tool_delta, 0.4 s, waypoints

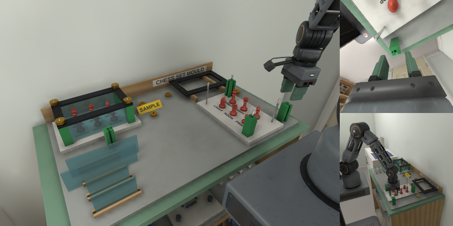R 398 370 622, -2 100 0, -18 0 98, 42. Base. Camera 495, -1 58 81, 100 1 0

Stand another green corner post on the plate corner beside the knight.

R499498522501509484500 B500500500
